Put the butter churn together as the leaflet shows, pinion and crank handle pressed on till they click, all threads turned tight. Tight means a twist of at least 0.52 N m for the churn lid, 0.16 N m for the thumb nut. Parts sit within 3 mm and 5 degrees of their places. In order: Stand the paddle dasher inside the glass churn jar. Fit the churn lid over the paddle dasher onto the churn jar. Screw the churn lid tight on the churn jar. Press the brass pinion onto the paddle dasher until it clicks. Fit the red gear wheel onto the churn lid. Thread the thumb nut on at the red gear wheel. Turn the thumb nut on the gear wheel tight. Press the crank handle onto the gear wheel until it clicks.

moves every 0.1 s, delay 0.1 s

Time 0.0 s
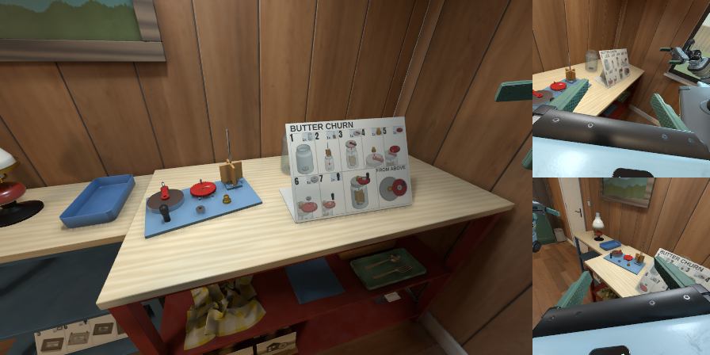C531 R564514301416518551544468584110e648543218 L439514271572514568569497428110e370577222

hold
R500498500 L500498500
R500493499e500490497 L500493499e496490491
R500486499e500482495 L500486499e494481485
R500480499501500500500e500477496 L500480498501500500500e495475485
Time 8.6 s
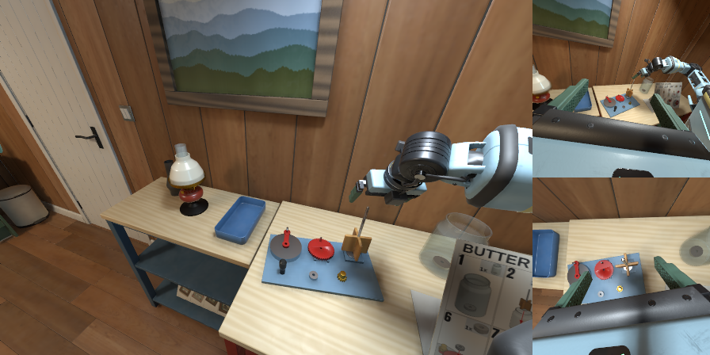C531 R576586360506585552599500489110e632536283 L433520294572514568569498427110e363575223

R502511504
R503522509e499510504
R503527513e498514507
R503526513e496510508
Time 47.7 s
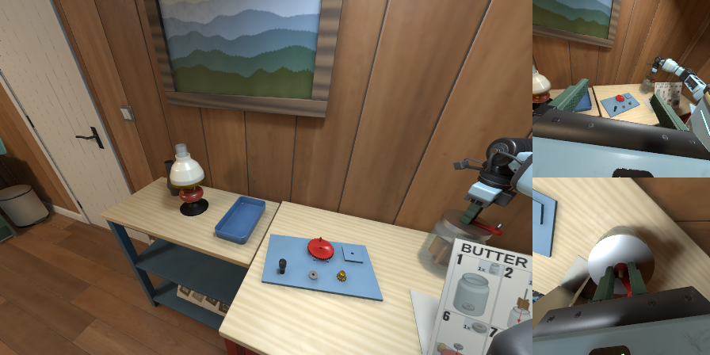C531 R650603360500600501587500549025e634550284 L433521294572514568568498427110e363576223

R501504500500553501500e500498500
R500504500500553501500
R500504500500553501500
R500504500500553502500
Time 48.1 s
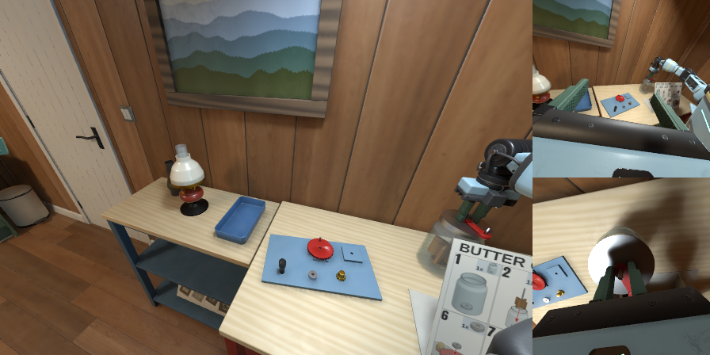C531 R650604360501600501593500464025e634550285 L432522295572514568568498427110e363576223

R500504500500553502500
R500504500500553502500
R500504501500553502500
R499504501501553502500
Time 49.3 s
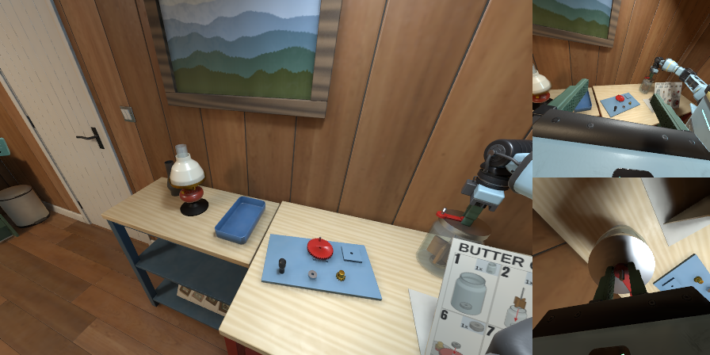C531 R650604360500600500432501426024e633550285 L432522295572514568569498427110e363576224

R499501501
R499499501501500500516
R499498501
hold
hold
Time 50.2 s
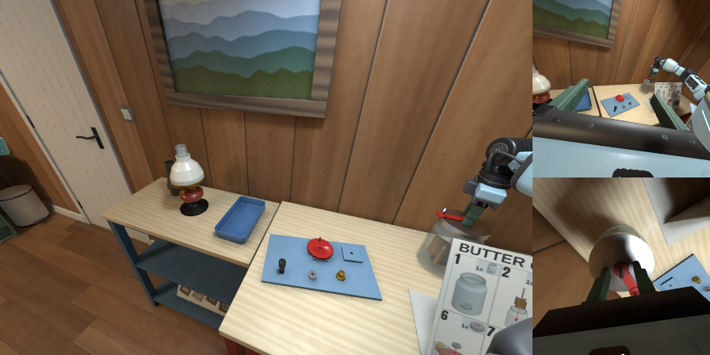C531 R650602360500600501436501423040e633550284 L432522295572514568569498427110e363576223

R500496500500455499500
R500500500500450499500
R500501500500448499500
R500501500500448499500
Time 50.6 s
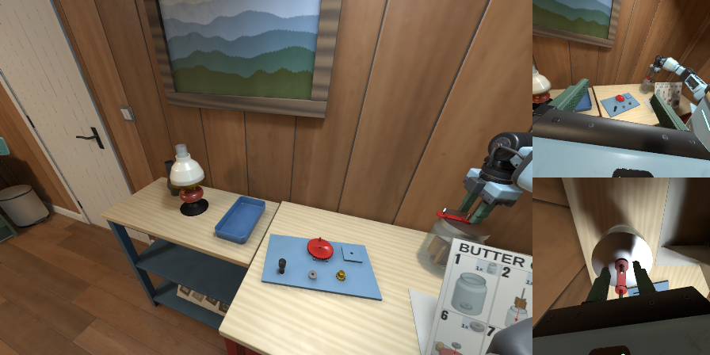C531 R650600360500600501481501402040e633549285 L432522295572514568569498427110e363576223

R500500500500448499500
R500500500500448499500
R500500500500448499500
R500500500500448500500
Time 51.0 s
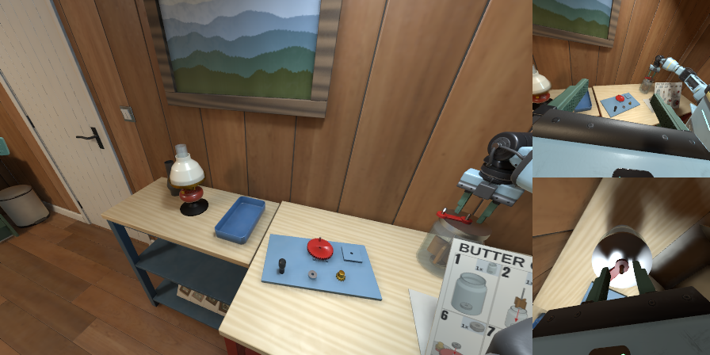C531 R650600361500600501563500423040e633550285 L432522295572514568569498427110e363576223

R500500500500448500500e500497500
R500501500501448499500
R500500500501448499500
R500500500500449500500
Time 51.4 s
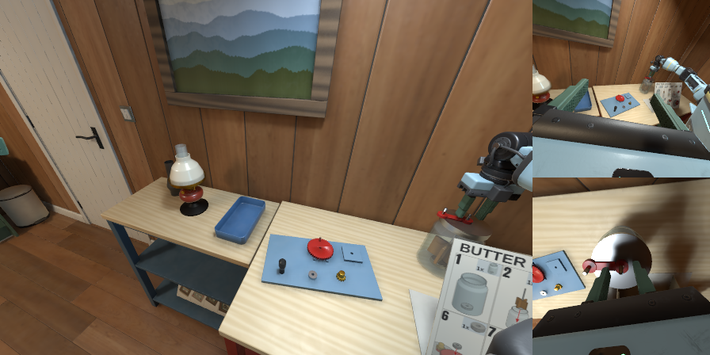C531 R650600360500600501600500490040e633549284 L433522295572514568569498427110e363576223

R500500500500448499500
R500500500500447499500
R500501500500451499500
R500509500500470500500
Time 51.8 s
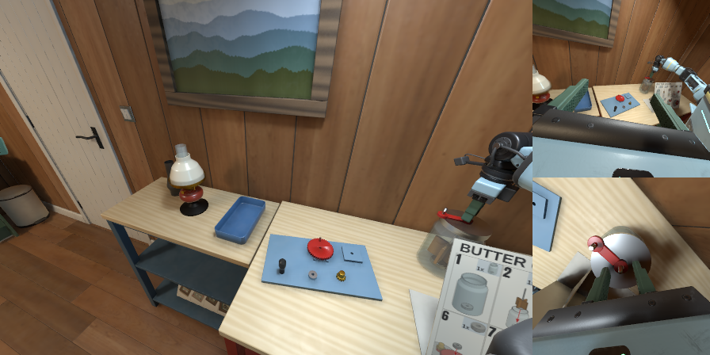C531 R650600360500600501578499563040e633549284 L433521295572514568569498427110e363576223

R500515500500489500500
R501511500
hold
hold
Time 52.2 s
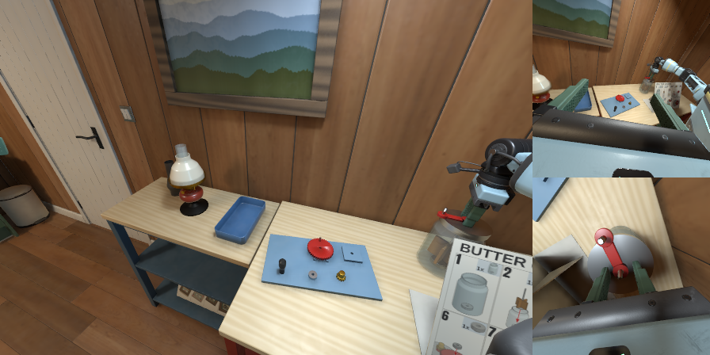C531 R650604360500600501558499581040e633551284 L433521295572514568569498427110e363576223

R500501500500500500460
hold
hold
hold
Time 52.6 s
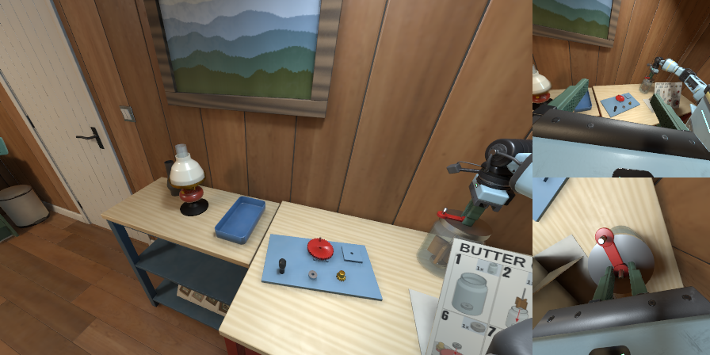C531 R650604360500600501558499581025e634551285 L433521295572514568569498427110e363576223

R500501500500504500500
R500502501500523500500
R500502501500544500500 L500500500
R500503501500554501500e500497500
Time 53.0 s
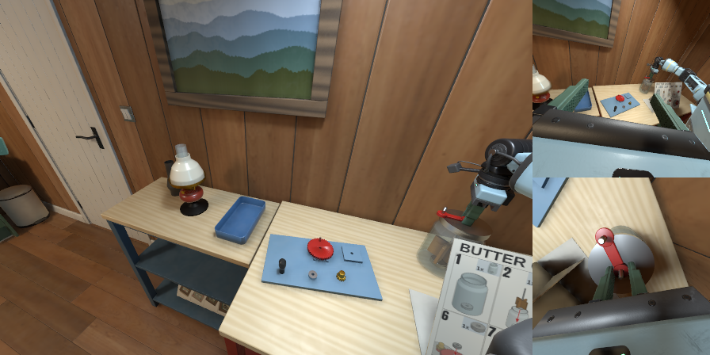C531 R650604360500600501569499573025e633551285 L433521295572514568569498427110e363576223

R500504500500556501500
R500504500500555501500
R500505500500555501500
R500505500500556501500
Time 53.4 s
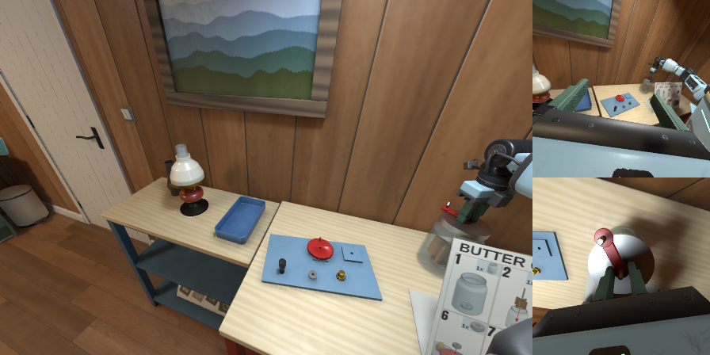C531 R650604360501600501600499501025e634550285 L432522295572514568569498427110e363576223

R500506500500556502500
R500506500500556502500
R500506501499556502500
R500506501499556502500
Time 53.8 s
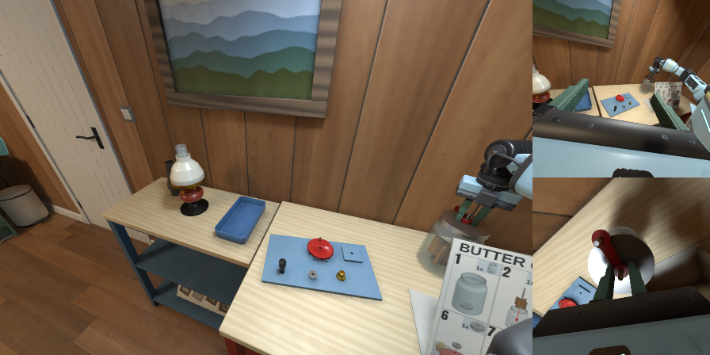C531 R650604360501600501568500427025e634551284 L432522295572514568569498427110e363576223

R500506501500554502500
R500509501500541501500
R500513501500527501500
R500517501500520501500e500500499
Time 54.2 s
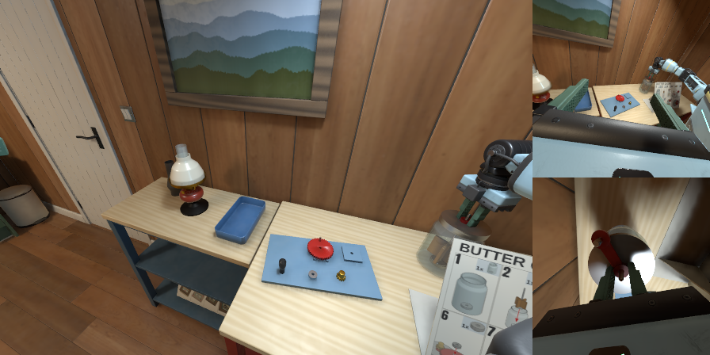C531 R650604361501600501501501400024e633551285 L432522295572514568569498427110e363576223

R500520501500520501500
R500521501500527501500
R500521501500535502500
R500521501500538502500
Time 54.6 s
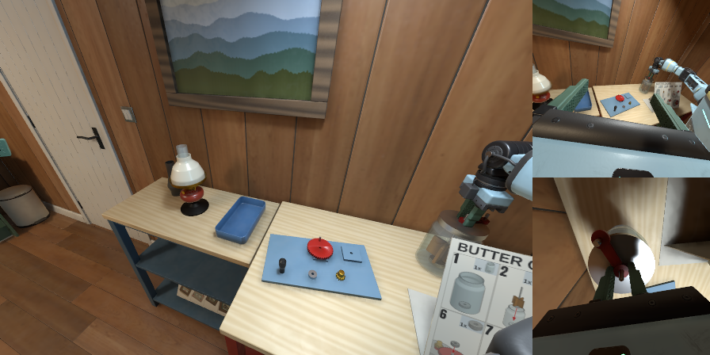C531 R650605362501600501468501405024e633550287 L432522296572514568568498427110e364577224

R500520501500535501500
R500520501500523501500
hold
hold
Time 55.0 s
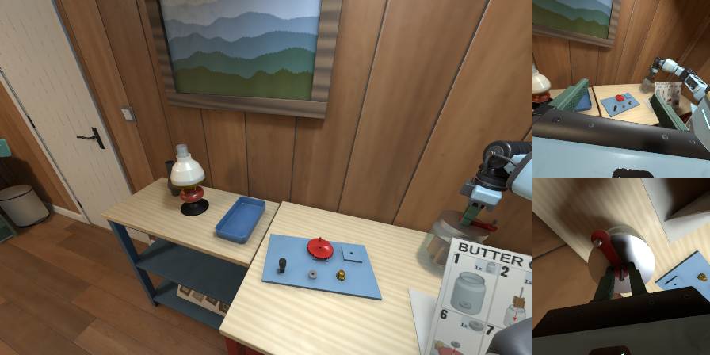C531 R650605361501600501428501430024e634551286 L432522295572514568568498427110e364577224

hold
R500521501499512501500
R500521501499523501500
R500521501499527501500
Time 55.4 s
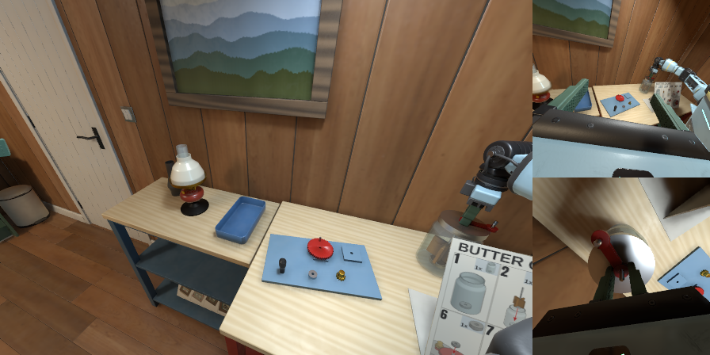C531 R650605361500600501423501436024e634551286 L432522295572514568568498427110e364576224

R500521501499526501500
R500521502499517500500
R500521502499508500500
hold
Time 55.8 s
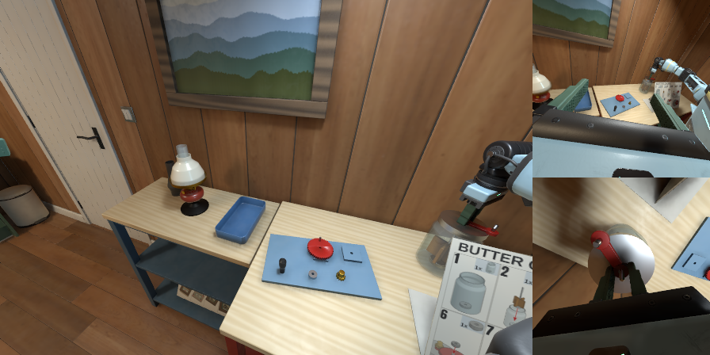C531 R650605361500600501408501461024e633551286 L432522295572514568568498427110e364576224

hold
R500516501500501500500
R500510501500500500500
R500505501500499500500
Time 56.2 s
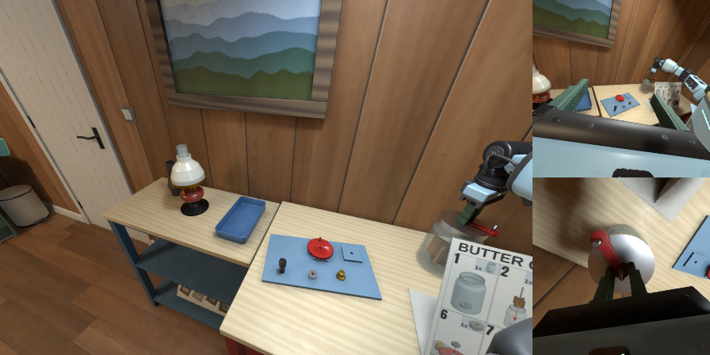C530 R650605361500600501407501463024e634551286 L432522295572514568569498427110e364576224

R500500501500499500516
R500499501
hold
hold
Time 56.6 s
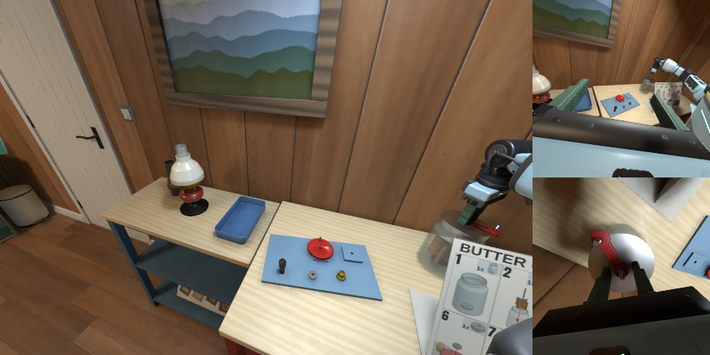C531 R650604360500600501407501462037e633551284 L432521295572514568569498427110e363576223

R500498500
R500486500
R500474500
R499471500
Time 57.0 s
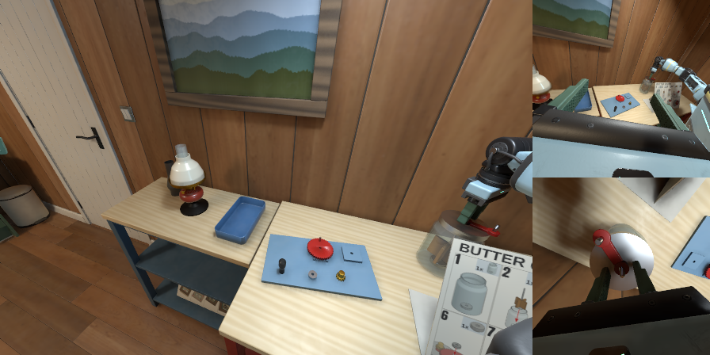C531 R650601360500600501408501462040e633550284 L432521295572514568569498427110e363576223

R499474500500497500500
R500485500500484500500
R500496500499469500500
R500501500499462499500e499497501
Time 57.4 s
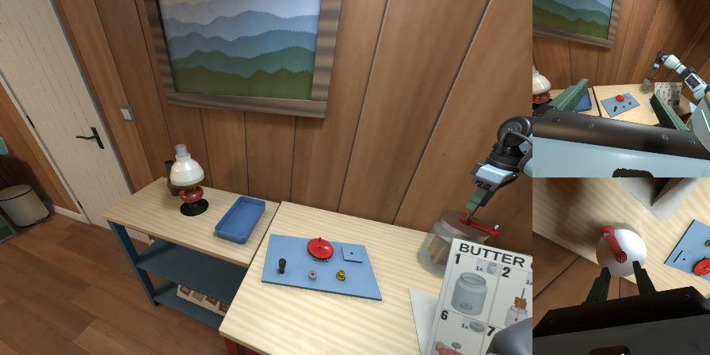C531 R650590361500600502412501453040e633547285 L432521295572514568569498427110e363576223

R500502500500461499500
R500501500500460500500
R499501499500463499500
R491501498500472498500
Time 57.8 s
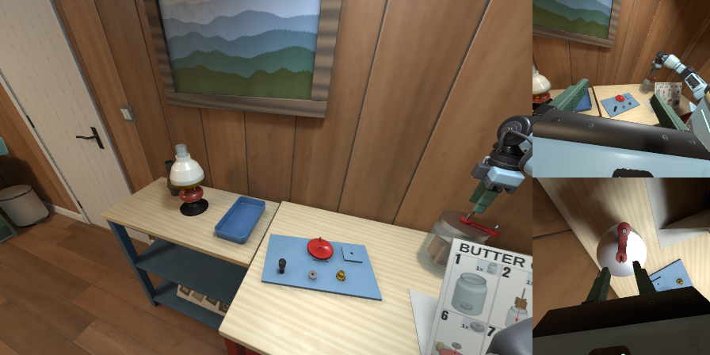C531 R650590360500600501453501412040e632547286 L432521295572514568568498427110e363576223

R482501495500481497500
R473501494500484496500
R469501492500484495500
R467501492500482495500
